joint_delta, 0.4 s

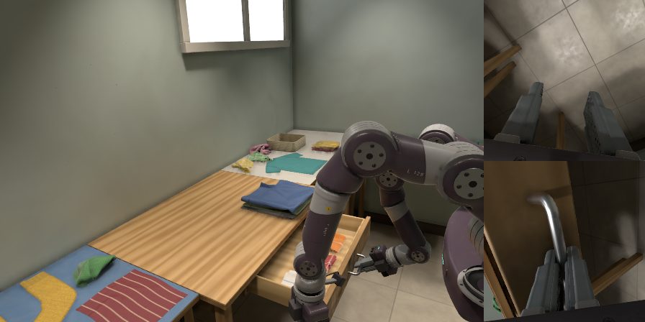R joints 2 64 60 86 -1 -85 -91, 395 -193 701, 82 0 -57, -57 -1 -82, 10. L joints 18 35 28 102 0 15 32, 398 296 827, 0 0 -100, -76 64 0, 46. Torso joints 707. Base. Camera 173 857 1485, 53 -78 -32, -84 -54 -7

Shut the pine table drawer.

R500498483490500530502490 L499501499498499502501500 B500500500
